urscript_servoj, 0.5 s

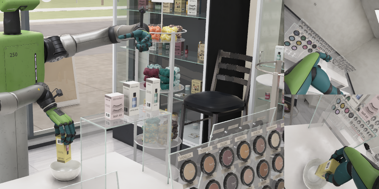R joints 73 24 -101 133 30 -94 99, 365 1 167, 1 0 -100, 98 19 1, 34, tips 14 21 124, 20 71 125, 3 71 126, -13 71 121, -27 67 109. L joints -56 103 69 108 153 -27 40, 532 219 571, 1 -100 -9, -99 -2 11, 96, tips 15 12 123, 24 -106 124, 6 -106 125, -10 -40 66, -22 -39 59. Camera 1708 -1203 822, -60 76 -25, 78 62 2
servoj([1.2757, 0.4167, -1.7610, 2.3139, 0.5177, -1.6432, 1.7283]) # right
rq_move(164) # right
set_thumb([0.014, 0.021, 0.124]) # right
set_index([0.020, 0.071, 0.125]) # right
set_middle([0.003, 0.071, 0.126]) # right
set_ring([-0.013, 0.071, 0.121]) # right
set_little([-0.027, 0.067, 0.109]) # right
servoj([-0.9769, 1.8008, 1.2013, 1.8874, 2.6688, -0.4782, 0.7048]) # left
rq_move(0) # left
set_thumb([0.015, 0.012, 0.123]) # left
set_index([0.024, -0.106, 0.124]) # left
set_middle([0.006, -0.106, 0.125]) # left
set_ring([-0.010, -0.040, 0.066]) # left
set_little([-0.022, -0.039, 0.059]) # left

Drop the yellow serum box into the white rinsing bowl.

servoj([1.2229, 0.4016, -1.8335, 2.2451, 0.4244, -1.5856, 1.7466]) # right
rq_move(203) # right
set_thumb([0.014, 0.043, 0.119]) # right
set_index([0.020, 0.059, 0.123]) # right
set_middle([0.004, 0.063, 0.123]) # right
set_ring([-0.013, 0.068, 0.121]) # right
set_thumb([0.015, 0.011, 0.123]) # left
set_middle([0.006, -0.107, 0.125]) # left
set_ring([-0.010, -0.041, 0.065]) # left
set_little([-0.021, -0.039, 0.059]) # left
